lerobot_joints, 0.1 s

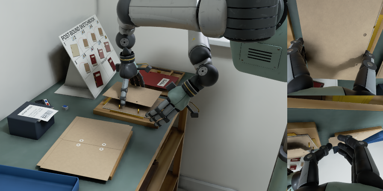R joints 73 13 -126 125 -15 -76 41, 360 81 78, 59 41 -69, -44 88 15, 14, tips 0 -17 145, 23 15 146, 0 15 147, -23 15 147. L joints 83 -8 -111 53 -71 13 73, 545 -57 52, -13 -3 -99, -19 98 -1, 126, tips 0 84 140, 23 -83 141, 0 -84 141, -23 -84 140. Torso joints 815. Base. Camera -74 935 654, 44 -77 -46, -86 -51 5
{"right_j1.pos": 72.9, "right_j2.pos": 12.9, "right_j3.pos": -125.7, "right_j4.pos": 125.3, "right_j5.pos": -14.6, "right_j6.pos": -76.0, "right_j7.pos": 41.2, "right_grip.pos": 11, "right_thumb_x.pos": 0.0, "right_thumb_y.pos": -16.9, "right_thumb_z.pos": 144.6, "right_index_x.pos": 23.0, "right_index_y.pos": 15.0, "right_index_z.pos": 146.2, "right_middle_x.pos": 0.0, "right_middle_y.pos": 14.7, "right_middle_z.pos": 146.6, "right_ring_x.pos": -23.0, "right_ring_y.pos": 14.7, "right_ring_z.pos": 146.6, "left_j1.pos": 82.9, "left_j2.pos": -7.7, "left_j3.pos": -111.2, "left_j4.pos": 52.6, "left_j5.pos": -71.1, "left_j6.pos": 13.5, "left_j7.pos": 73.2, "left_grip.pos": 100, "left_thumb_x.pos": 0.0, "left_thumb_y.pos": 84.1, "left_thumb_z.pos": 139.8, "left_index_x.pos": 23.0, "left_index_y.pos": -82.6, "left_index_z.pos": 141.4, "left_middle_x.pos": 0.0, "left_middle_y.pos": -84.0, "left_middle_z.pos": 140.6, "left_ring_x.pos": -23.0, "left_ring_y.pos": -84.3, "left_ring_z.pos": 140.1, "t1.pos": 815.3, "forward.pos": 0.0, "left.pos": 0.0, "turn_left.pos": 0.0}

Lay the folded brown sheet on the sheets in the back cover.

{"right_j1.pos": 73.0, "right_j2.pos": 12.9, "right_j3.pos": -125.8, "right_j4.pos": 125.3, "right_j5.pos": -14.5, "right_j6.pos": -76.0, "right_j7.pos": 41.3, "right_grip.pos": 11, "right_thumb_x.pos": 0.0, "right_thumb_y.pos": -17.0, "right_thumb_z.pos": 144.6, "right_index_x.pos": 23.0, "right_index_y.pos": 15.2, "right_index_z.pos": 146.1, "right_middle_x.pos": 0.0, "right_middle_y.pos": 14.6, "right_middle_z.pos": 146.3, "right_ring_x.pos": -23.0, "right_ring_y.pos": 14.6, "right_ring_z.pos": 146.3, "left_j1.pos": 82.3, "left_j2.pos": -3.7, "left_j3.pos": -109.7, "left_j4.pos": 58.6, "left_j5.pos": -70.9, "left_j6.pos": 11.5, "left_j7.pos": 74.8, "left_grip.pos": 100, "left_thumb_x.pos": 0.0, "left_thumb_y.pos": 81.0, "left_thumb_z.pos": 141.1, "left_index_x.pos": 23.0, "left_index_y.pos": -79.7, "left_index_z.pos": 142.7, "left_middle_x.pos": 0.0, "left_middle_y.pos": -82.6, "left_middle_z.pos": 141.3, "left_ring_x.pos": -23.0, "left_ring_y.pos": -82.2, "left_ring_z.pos": 141.2, "t1.pos": 815.4, "forward.pos": 0.0, "left.pos": 0.1, "turn_left.pos": 0.0}
